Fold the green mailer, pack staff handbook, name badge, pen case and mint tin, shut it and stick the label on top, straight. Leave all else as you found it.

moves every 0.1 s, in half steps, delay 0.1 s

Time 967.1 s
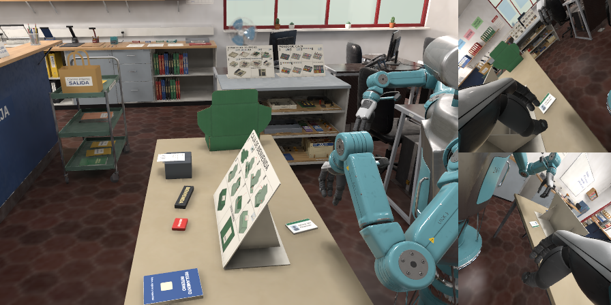C523 R631630593500600500430500429031t515524624i521570625m504570625e716582620 L571633477500600500518500402031t515476624i521430625m504430625e588631401

B492542487
B493538489
B493534490
B493530491
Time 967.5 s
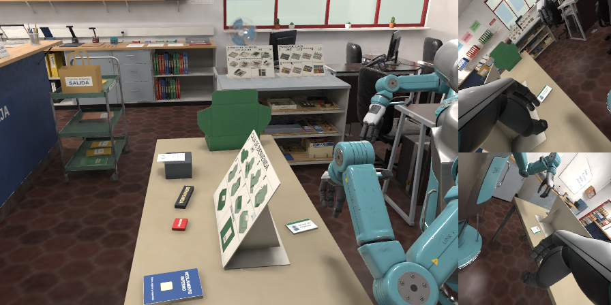C523 R632630576500600500427500431031t515524624i521570625m504570625e718582600 L567633462500600500514500401031t515476624i521430625m504430625e582631386

B494526492
B496522494
B497518495
B498513496
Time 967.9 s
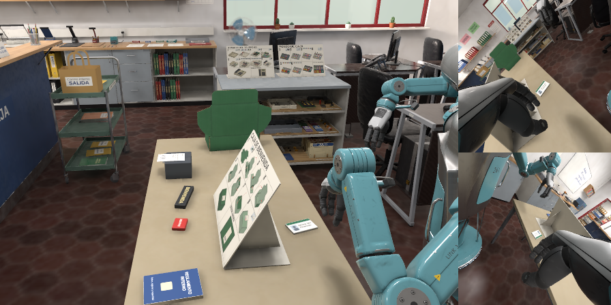C523 R632630565500600500426500433031t515524624i521570625m504570625e719582587 L565633453500600500512500401031t515476624i521430625m504430625e577631376

B498508497
hold
hold
hold
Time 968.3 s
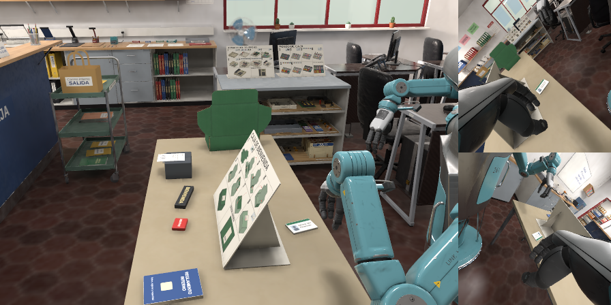C523 R632630562500600500425500434031t515524624i521570625m504570625e720582583 L564633450500600500511500401031t515476624i521430625m504430625e576631373

hold
hold
L496512543500494500500t500505500i500495500m500495500
L491526586500488500500t500510500i500490500m500490500
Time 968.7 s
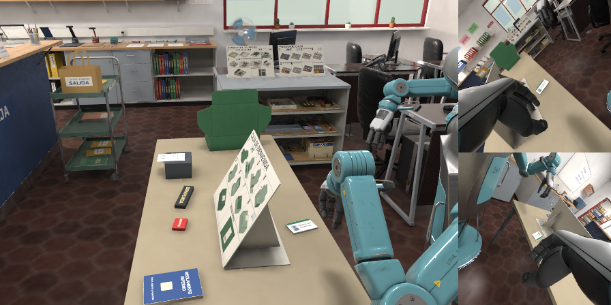C523 R632630562500600500425500434031t515524624i521570625m504570625e719582583 L564633450500600500511500401031t515476624i521430625m504430625e576631373

L489532609502486499500t500515500i500485500m500485500
L491530608503486501500t500517500i500483500m500483500
L491530608503486501500t500515500i500485500m500485500
L491532608503486501500t500510500
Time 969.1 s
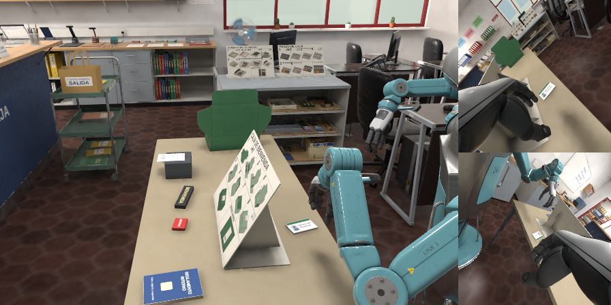C523 R632631562500600500425500434031t515524624i521570625m504570625e719582583 L563639470501600500520500402061t515491625i521415626m504415625e571635390

L491532608501484502500
L491530608502484504500
L491532608503486503500
L490538604503486501500
